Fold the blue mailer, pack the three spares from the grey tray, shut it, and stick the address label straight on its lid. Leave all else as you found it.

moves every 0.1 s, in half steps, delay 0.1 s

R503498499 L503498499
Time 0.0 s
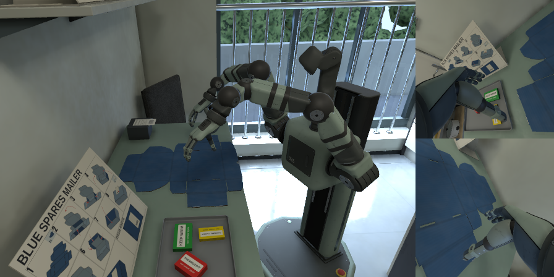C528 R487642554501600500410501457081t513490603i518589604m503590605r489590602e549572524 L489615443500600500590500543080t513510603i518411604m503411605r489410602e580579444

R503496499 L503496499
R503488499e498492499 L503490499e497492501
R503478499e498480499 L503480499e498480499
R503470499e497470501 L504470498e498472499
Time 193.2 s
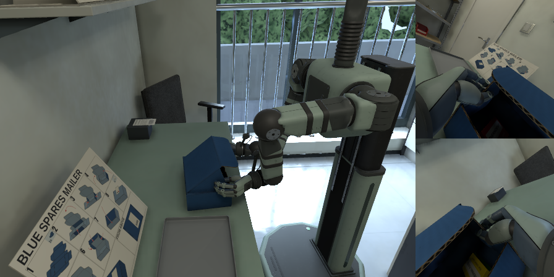C528 R497647497414506449449500586000t514533603i519545606m505546605r490544603e588649547 L503646441404506526527503596003t513468604i518452605m500451608r489454603e540583425

L499498502t501502500i500497500m500497500r500497500
L501498503501502498500t500508500i500493499m500493498r500494499
L502498501502502497500t500512500i500489499m501489498r500488500
L506498499502504494500t500514501i500486499m503486497r500484499
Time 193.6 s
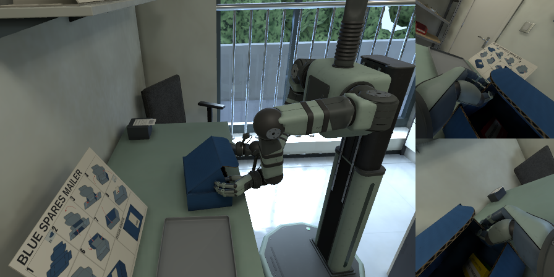C528 R497647497414506449449500586000t513533603i519545606m505546605r490544603e588649547 L503645441404507527528502596008t513469604i518449605m500448607r489451603e540582425

L514498500501506487500t500513501i500488500m502490499r500485499
Rt503527486i496478489m499492496 L536494500500512467500t500513501i500490501m502491500r501488499
L554488497500520448500t500512500i500491501m501492500r500491500
L541474481490530446500t500512499i500490500m501490500r500491500
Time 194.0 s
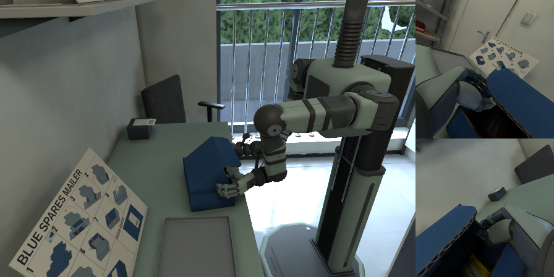C528 R497647497415506448448500586000t513533603i519544606m505545605r490543603e588649547 L507645441407519532532498595038t513485605i518434605m502435605r489434602e540577422

L516464468481538456500t500509500m500492500r500492500
L498468466480536473500t500505500m500495500
L492476471484528485500
L488480478487524491500
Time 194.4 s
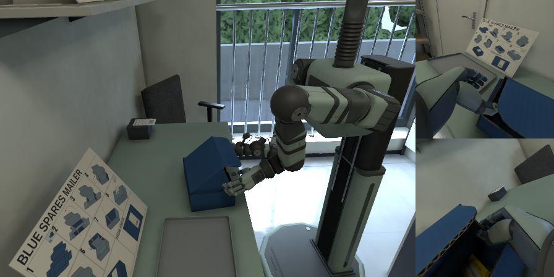C528 R497647496415506448448500586000t513533603i519544606m503545605r490543603e588649548 L513640437428550548552494585059t513497605i518425605m503425605r489425602e547558403

L489480481487522491500e586498375
L486478477485524490500e601500370
L481466456477534488500e600460415
L473456447469546482500e590420461
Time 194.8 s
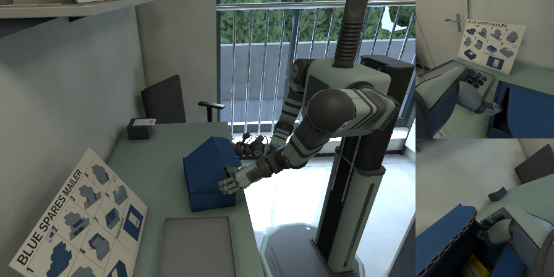C528 R497647496415506448448500586000t513533603i519544606m503545605r490543603e588649548 L510636432441560553566498575060t513497605i518424605m503425605r490424602e562555380

L473452449465552477500e576416490
L473452461463554480500e555428507
L480454494462556492500e527450517
L488458533464558508500e504466524
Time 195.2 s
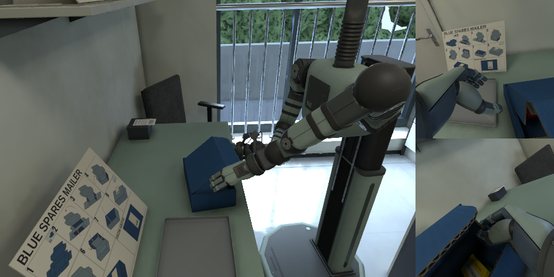C528 R497647496415506448448500585000t513533603i519544606m503545605r490543603e588649548 L506627422470580552589503546060t513497605i518424605m503425605r490424602e579539376

L494464568468556520500e486478525
L499468585470556528500
L501470594472556529500
L503470595473554530500
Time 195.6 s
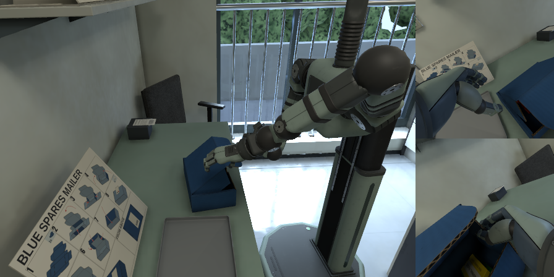C528 R497647496415506448448500585000t513533603i519544606m503545605r490543603e588648548 L504619433479589541598521503060t513497605i518424605m503425605r490424602e577534381

L501478598478546526500
L501490601482536520500
L500502600491522511500
L498512594
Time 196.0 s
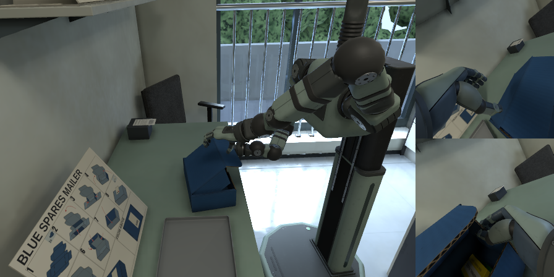C528 R497647496415506448448500585000t513533603i519544606m503545605r490543603e588649548 L504614453475591532587536466060t513497605i518424605m503425605r490424602e570531390

L502520589500500500500
L502524582
L506534554
L510546525
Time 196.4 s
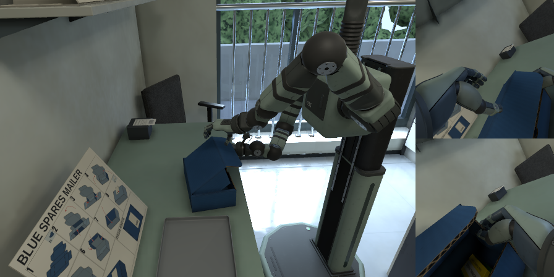C528 R497647496415506448448500585000t513533603i519544606m503545605r490543603e588649547 L504618473475591532585537462060t513497605i518424605m503425605r490424602e559531406

Rt502527486i496478489m501493497r500496498 L508550505
L506544499
L503530499
hold
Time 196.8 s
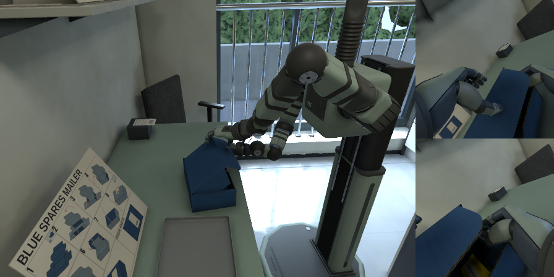C528 R497647496415506448448500585000t513533603i519544606m504545605r490543603e588649548 L505628476475591532585537463059t513496605i518424605m503425605r490424602e553538410

hold
L501500498
Rt502522490i497482492m500495498r500497498 Lt499501499
R503504499501498498500t501509497i499493497m500498499r500499499
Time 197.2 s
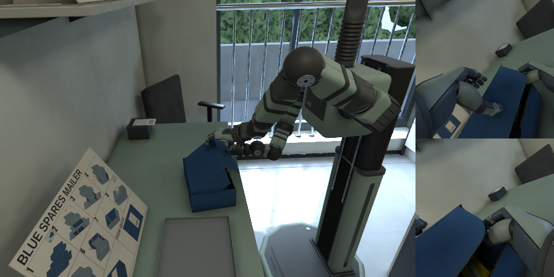C528 R497647496415506448448500585000t512533603i518544606m505545605r490543603e588649548 L505629476475591532585537463059t513497605i518424605m503425605r490424602e552539410

R503496499500500500500t500499500i499500500m500501500r500501500
R503494499i499501500 Lt498501500
Rm500501500r500501500
Rt500500499i500501500m500501500r500501500
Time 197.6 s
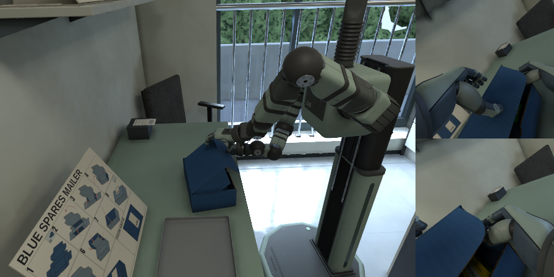C528 R497647496414506449448500586002t512531604i518546607m505546605r490544603e588649547 L505629476475591532585536463060t514497604i518424605m503425605r490424602e552539410

R504498500t500498500i501506501m500503500r500503500 Lt498500500
Rt501494500i500510500m500507500r500507500
Rt501488500i500517497m499510500r500509500
Rt501487501i499511497m499512500r500511500
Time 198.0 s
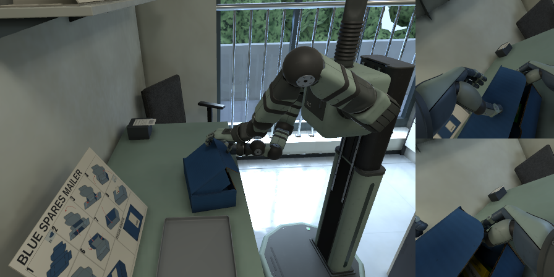C528 R497646496415506448448500585007t512528604i518548607m505549605r490547603e588649548 L505629476475591532585536463061t513498604i518424605m503425605r490424602e552539410

Rt500487501i500513499m499512500r500513500
R503498499t500488501i500510501m499512500r499514499 Lt498499501
R504498500t500489500i500511501m500511500r499510500
R506498502t500493500m500508500r499509500
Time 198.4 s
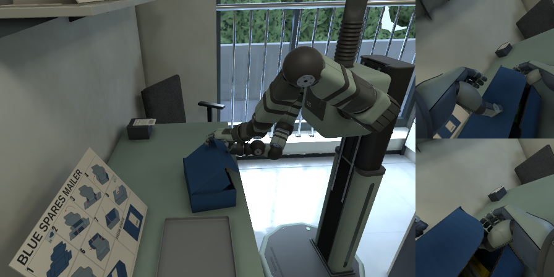C528 R498646496415506448448500585037t513514605i518563605m504563605r490562603e588648548 L505629476475591532585536463060t513498604i518424605m503425605r490424602e552539410

R514498504t500497500r500506500
R539496509t500501500e533502512
R562494519501496498500t500501500e552500527
R540488538509480494500e527480587
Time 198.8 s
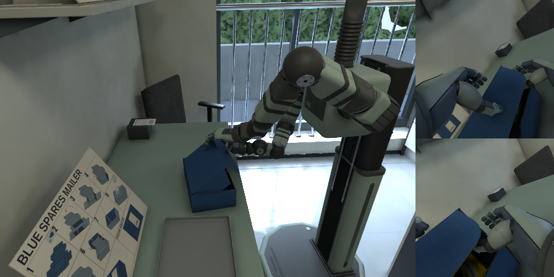C528 R501646497415507448448500585050t513507605i518570605m504570605r490571602e591649549 L505629476475591532585536463060t512497605i518424605m503425605r490424602e552539410

R503484554518460488500e482444653 L503502499499498502500t499500499
R477482561521450483500e450402680 L502504501
R468482560521450483500e440368673 L502504501500498500500
R466480556524450485500e441340650 L503504499500496500500
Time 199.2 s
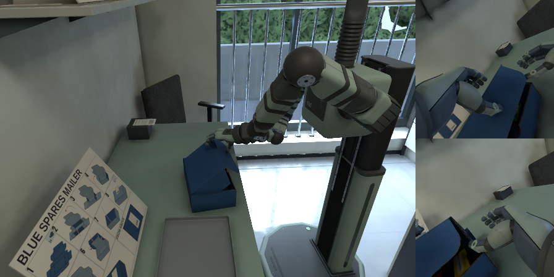C528 R505643507431519430428497570050t513508605i518570605m504571605r490571602e590638576 L506630476474591531586537463060t512497605i518424605m503425605r490424602e552539410

R463480553528446487500e443320618
R461484549533444490500e453338577 L504502498501498503500t500499500
R458490532538448501500 L504504498501496503500
R460494507541450514500 L505504496
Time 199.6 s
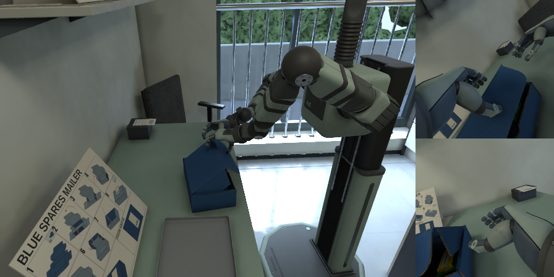C528 R498640517464539415407494536050t513508605i518570605m504571605r490571602e579604601 L506630476473591531586537465061t512498604i518424605m503425605r490424602e552539411

R461494487540450526500 L504504498500496500500t500499500
R463496476540452531500
R462496473540452533500 L504502498
R464496472539454532500
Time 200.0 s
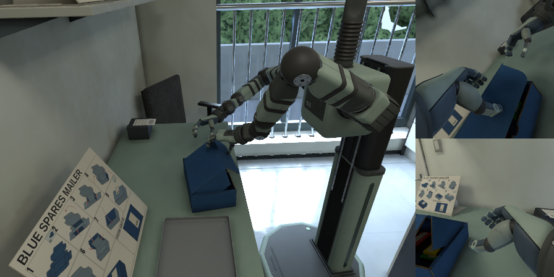C528 R489640516486560421404473496050t513508605i518570605m504571605r490571602e571600600 L506631476473592530587537467060t512497604i518424605m503425605r490424602e552540412

R465496473539454532500
R465496473539454532500
R465496473539454532500
R465496473539454535500e433490452 Lt499500501
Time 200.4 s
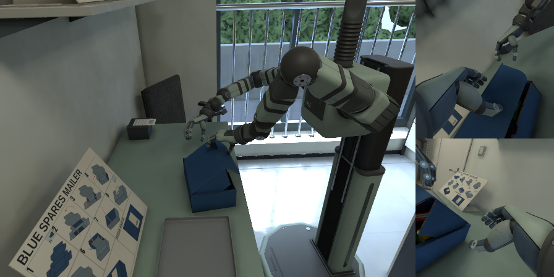C528 R482641511494578438421458455050t513508605i518570605m504571605r490571602e560600593 L506631475473592530587537467059t513496604i518424605m503425605r490424602e552540412

R465496473539454535500
R468498472539454532500
R468498472539454532500
R468498472540454533500
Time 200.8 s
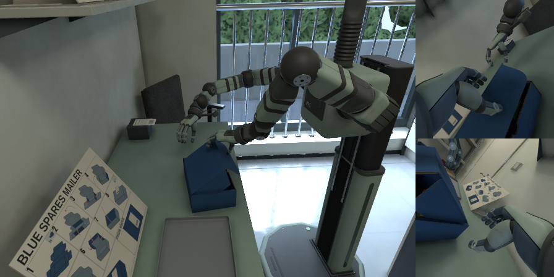C528 R474641506490591459454460421050t513508605i518570605m504571605r490571602e546596583 L506631475473592530587537467059t513496605i518424605m503425605r490424602e552540412

R468498472540454533500
R469500470540454533500 Lt499501499
R471504464540454533500
R476510453535458530500
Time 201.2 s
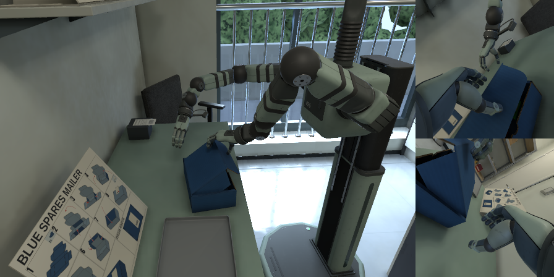C528 R466641501477595481493479402050t513508605i518570605m504571605r490571602e534585568 L506631475473592530587537467059t513496605i518424605m503425605r490424602e552540412

R490526431525470524500
R503540414515482514500
R514546409e484530425
R520546418502498501500e495538437
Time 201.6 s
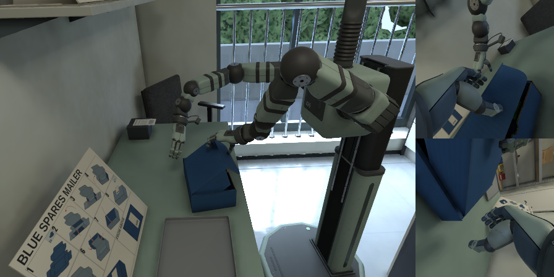C528 R462647488464593492518499402050t513508605i518570605m504571605r490571602e527582551 L506631475473591530587537468060t513497604i518424605m503425605r490424602e552540412

R529542445 Lt498500500
R528532471
R518516490
R508504498
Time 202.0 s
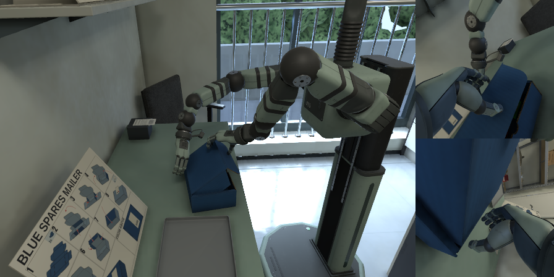C528 R467656475464593493519500402050t513508605i518570605m504571605r490571602e527588544 L506631475473591530587537468060t513497604i518424605m503425605r490424602e552540412

hold
hold
hold
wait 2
R504498500
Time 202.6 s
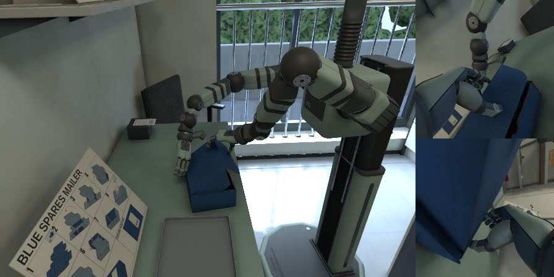C528 R468656475463593493519500402050t513508605i518570605m504571605r490571602e527589544 L506631475473591530587537468060t513497604i518424605m503425605r490424602e552540412

hold
hold
R503498499 L495514497502498504500
L488528492505498508500
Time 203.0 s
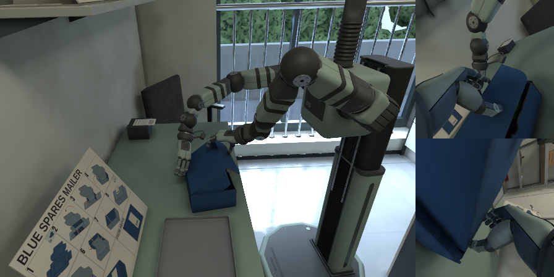C528 R468656475463593493519500402050t513508605i518570605m504571605r490571602e527589545 L506631475472591530587537468060t513498604i518424605m503425605r490424602e552540412

L484534492505498510500t498499501
L481534492504498512500
L485534493506498513500t497498501
L492536495506498513500t497496500
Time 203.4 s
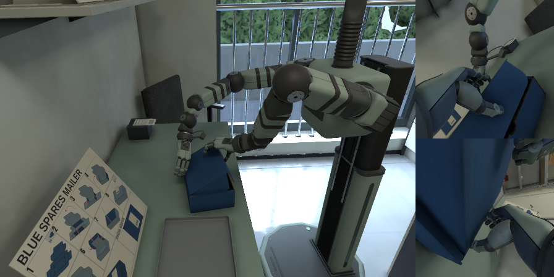C528 R468656475463593493519500402050t513508605i517570605m504571605r490571602e527589545 L503638474466588532585544470063t514500605i518424605m503425605r490424602e547549410

L499540497506496513500
L506536499506496513500t496494500
L504522498t496494500
Ri501501500 Lt496494500
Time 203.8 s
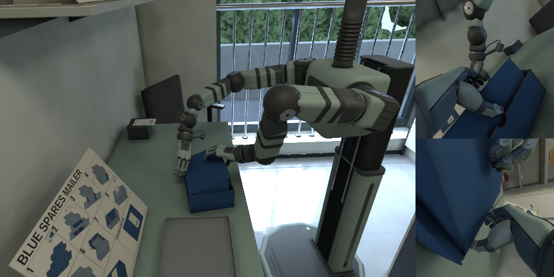C528 R468656475463593493519500402050t513508605i517570605m504571605r490571602e527589544 L503645474458584535582551474062t514499605i518424605m503425605r490424602e543561411

L500502500t496494500
hold
Ri502501500 L499500502497500501500t496495500
L502498504485504493500t496495500
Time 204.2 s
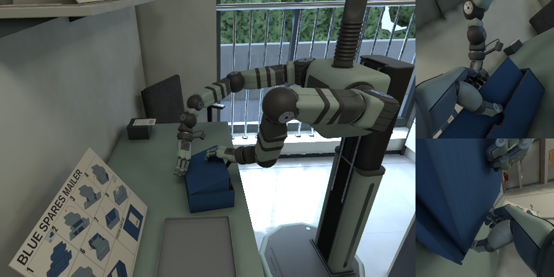C528 R468656475463593493519500402050t513508605i517570605m504571605r490571602e527589544 L503646474458584535582551474060t513497605i518424605m503425605r490424602e543563412

L507496507473506487500e511432526
L512492508466504483500e514426538
L513492509465504480500i500502501e514440538
L511500505470504473500m501502500
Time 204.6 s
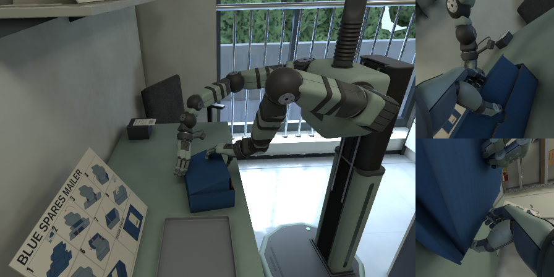C528 R468656475464593493519500402050t513508605i518570605m504571605r490571602e527588545 L505645475468593519585537463061t511496605i517422605m503423605r490424602e545552416

L508508503477502466500i501504501
Ri500501500 L506512502480500461500t499499500m501503500
L504514500482500462500t501500500i501505501
L503520502485500469500t502502500i501505500m500503500
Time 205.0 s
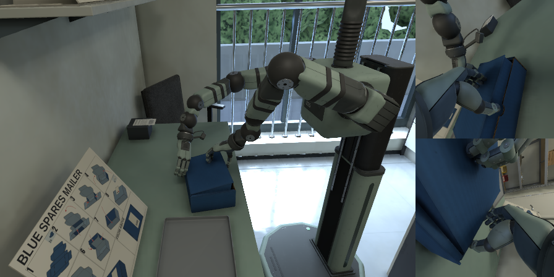C528 R468656475464593493519500402050t513508605i519571605m504571605r490571602e527589545 L506647475492600504591509458058t509493605i518423605m504423605r490424602e547545422

Ri499500500 L503522502487500475500t503503500m500503500
Ri499499500 L504516500494500484500
L504506500
L506504499i500499500m500501501
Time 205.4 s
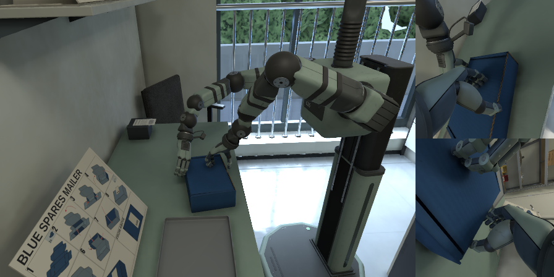C528 R468656475464593493519500402050t513508605i518571605m504571605r490571602e527589545 L507650475507600497591492459057t512496605i518427605m503425605r490424602e546545427

Li499498500
R500494500 L504498498t500499500i499502500m500503501r500502500
R488476500 L502474497498502499500t500495500i499506500m500506501r500506500
R477454502 L498448492500506500500t500492500i500510500m500509500r500509500
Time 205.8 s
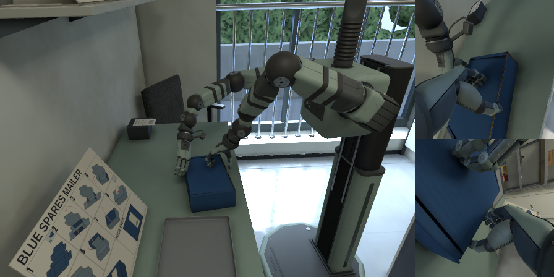C528 R467656475464593493519500402050t513508605i518571605m504571605r490571602e527588545 L507650475508600497591492458057t512496605i517427605m503426605r490425602e546545427

R477436516 L485446471502520501500t500489500i500511500m500510500r500511500
R485428531 L473464449503536502500t500489500i500505500m500505500r500510500
R489426538 L464480438505544503500t500497500i500505500m500505500r500505500
R491432539 L463490436505546503500t500497500m500504500r500504500
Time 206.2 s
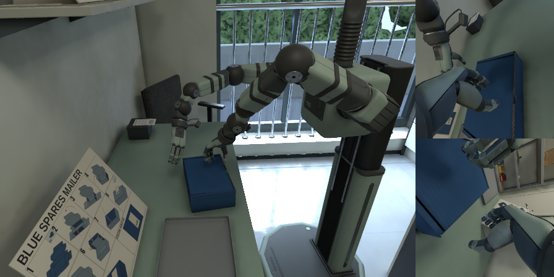C528 R463642480463593493519500402050t513508605i518571605m504571605r490571602e526581544 L503640468506600496581493442036t512485605i517437605m503435606r490437602e550539419

R494458527 L463494436505546503500m500502500
R502486508 L465496437504546505500t501490498i500506499m500503499
R504498500 L463496436502546504500t500498500i501500500m500501500
R503498499 L462494437503546502500i500499500
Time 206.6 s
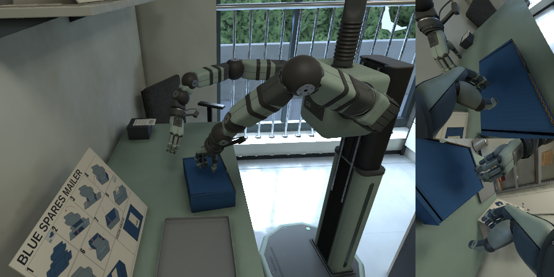C528 R461635484463593493519500402050t513508605i518571605m504571605r490571602e527575548 L495639454502600498558497418027t513480604i517442605m503439605r490439602e551543406

L462494437505548503500
L469496442505544503500
L482496462502526501500
hold
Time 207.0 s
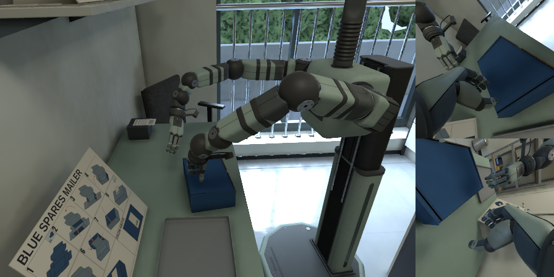C528 R461635484463593493519500402050t513508605i518571605m504571605r490571602e527575548 L486639441500600501529501404030t512482605i517440605m503439606r490439602e550551402

L503498502499502502500
hold
L503498502500500500500
L503500499 B500499501
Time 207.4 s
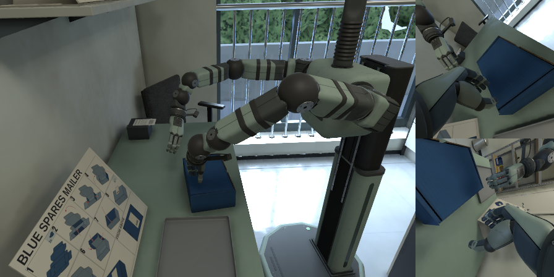C528 R461635484463593493519500402050t513508605i518571605m504571605r490571602e527575548 L486638441499600500526500404030t512482605i517440605m503439606r490439602e549552402

B498493510
B495482525
B492469542
B490458556
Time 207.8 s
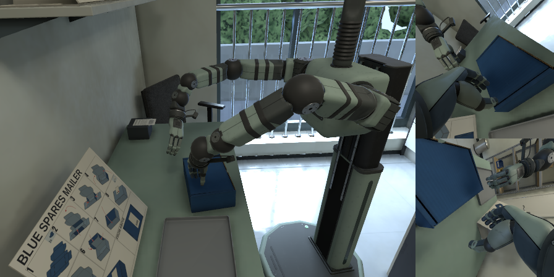C528 R462635480464593491524500403050t513508605i518571605m504571605r490571602e525575548 L489639438500600501531501405030t512482605i517440605m503439606r490439602e552552402

B489452564
B489450566
B490452563
B491459555
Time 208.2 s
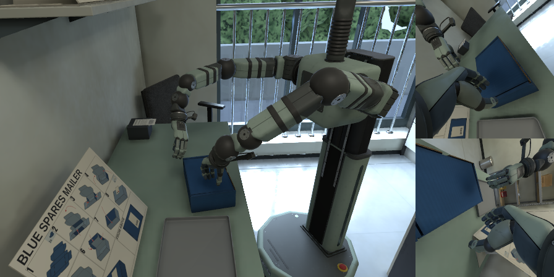C528 R467635472466593484542500409050t513508605i518571605m504571605r490571602e517575549 L502638436500600500549500413030t512482605i517440605m503439606r490439602e570552411

B493470542
B496482525
hold
hold
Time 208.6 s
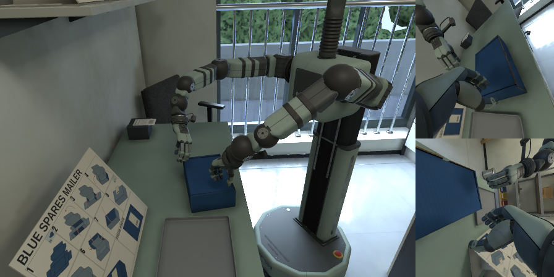C528 R470635467468593481551500414050t513508605i518571605m504571605r490571602e510575548 L509638435500600500558500419030t512482605i517440605m503439606r490439602e581552419

hold
hold
hold
hold
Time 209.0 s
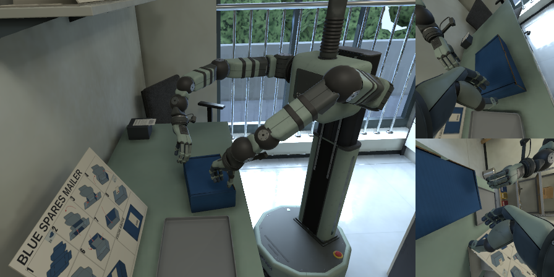C528 R470635466468593481551500414050t513508605i518571605m504571605r490571602e510575548 L508639434500600500558501418030t512482605i517440605m503439606r490439602e581552419

hold
hold
hold
Ri500501500
